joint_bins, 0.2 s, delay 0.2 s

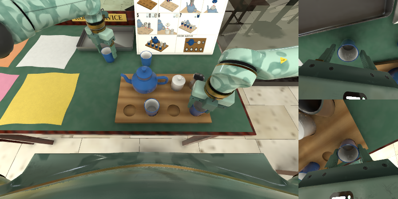R joints 107 52 -110 141 -127 93 -98, 334 -190 872, -1 -1 -100, -35 -94 1, 57. L joints 101 25 -101 60 124 -96 39, 635 211 869, 0 1 -100, -43 -90 -1, 76. Torso joints 256. Base. Head 0 63. Camera 165 0 1270, 45 0 -89, 0 -100 0

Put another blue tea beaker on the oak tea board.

128 128 128 128 128 128 128 123 128 128 128 128 128 128 128 177 128 128 128 128 128 128
